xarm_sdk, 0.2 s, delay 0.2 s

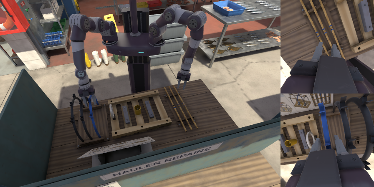R 558 -234 267, 32 11 -94, 33 -94 1, 48. L 282 398 182, 33 -8 -94, -26 -97 -1, 32. Base. Camera 1114 207 1033, -65 -11 -75, -11 99 -5
right.set_servo_cartesian([558.4, -234.3, 266.9, 179.6, -19.9, 19.6])
right.set_gripper_position(431)
left.set_servo_cartesian([282.0, 398.0, 181.7, -179.5, -20.1, -15.1])
left.set_gripper_position(291)
base.move(0.0, 0.0, 0.0)

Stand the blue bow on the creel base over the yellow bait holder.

right.set_servo_cartesian([558.8, -233.9, 266.6, 179.6, -19.7, 19.6])
right.set_gripper_position(69)
base.move(0.1, 0.1, 0.0)
